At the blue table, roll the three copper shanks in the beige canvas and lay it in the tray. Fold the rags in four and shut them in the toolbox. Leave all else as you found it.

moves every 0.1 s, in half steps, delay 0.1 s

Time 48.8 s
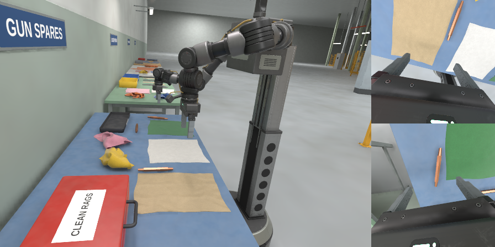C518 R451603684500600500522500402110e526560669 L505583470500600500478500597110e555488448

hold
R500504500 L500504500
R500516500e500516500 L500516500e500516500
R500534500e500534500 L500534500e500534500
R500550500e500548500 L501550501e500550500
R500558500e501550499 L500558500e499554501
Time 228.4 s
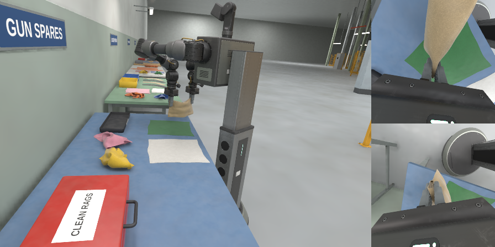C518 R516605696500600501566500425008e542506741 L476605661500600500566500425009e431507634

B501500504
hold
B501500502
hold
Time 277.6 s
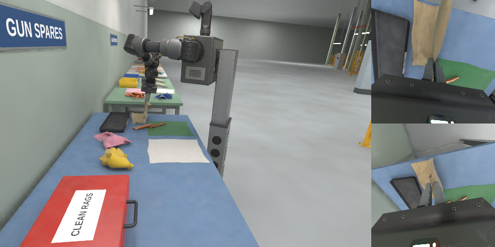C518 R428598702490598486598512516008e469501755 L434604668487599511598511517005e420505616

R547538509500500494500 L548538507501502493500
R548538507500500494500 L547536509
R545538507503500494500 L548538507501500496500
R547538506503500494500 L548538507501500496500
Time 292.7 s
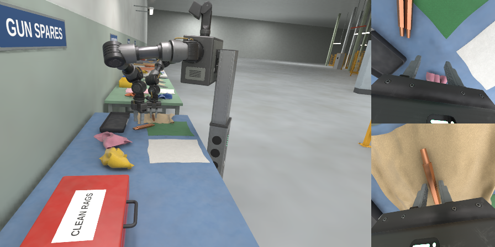C518 R444636680500600500598500519028e454527725 L433616586500600499570500428059e412514539

R503476500 L502506535
R500462503 L503510555
R500456506 L506514564
R497458509 L504514562
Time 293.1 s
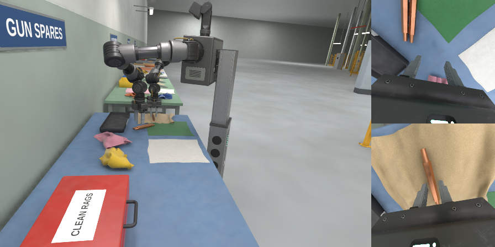C518 R444630680500600500598500519028e454522727 L433618595500600499570500428059e409516550

R496466513500500500504 L505514555
R489474526 L504512548
R483478541499500499506 L504512542
R476482560e515474539 L502512538
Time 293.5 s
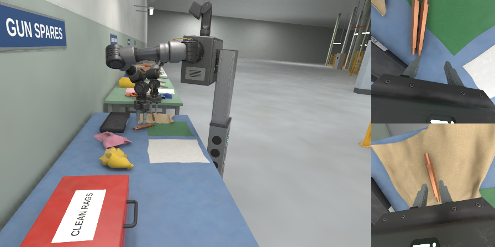C518 R442624683500600500598500519034e455517732 L434620604500600499570500428059e408519561

R473484571500500500503 L504512537
R468486580e528488555 L502512535501498499500
R468486583e532500556 L502512532
R468486583 L502512530
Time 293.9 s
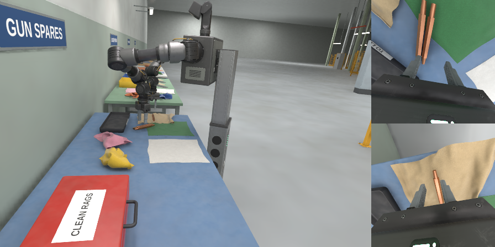C518 R436621700500600500598500519037e460514742 L435623612501600500570499429059e408522567

R469484578500500500503 L505514530
R471484574 L505514527
R472484567 L505514527
R475484564 L503514525e502506530
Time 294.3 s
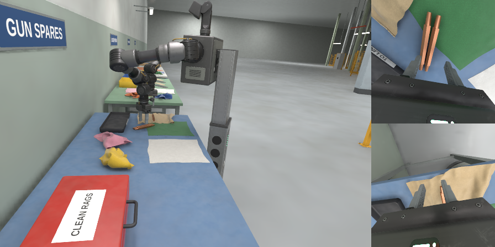C518 R430618714500600500598500519040e464511749 L436626617501600500570499429059e409524572

R474484561 L505516524
R480486553 L502512518
R485488536 L502508513
R493494519 L500504506
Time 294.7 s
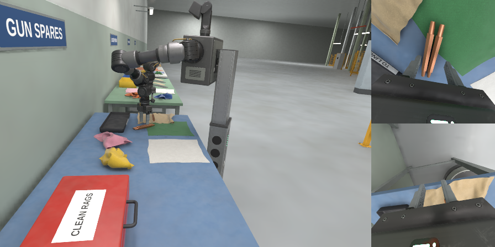C518 R427616724500600500598500519040e467509752 L436628621500600500570499429059e410526577

L501502501
hold
hold
L500504503
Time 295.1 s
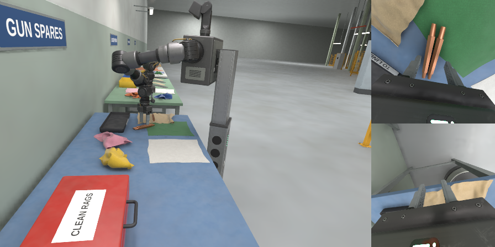C518 R426615725500600500598500519040e467509752 L436628621501600500570500429059e410526577

R500500500 L499508504501500501495
L497514506
L497518506
L499520504
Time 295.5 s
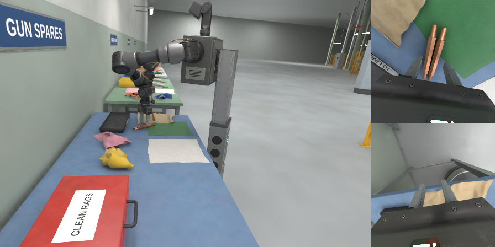C518 R426615725500600500598500519040e467509752 L436630622500600500571500429054e410528578

L500522503
L500522500
L500520500
L500516500
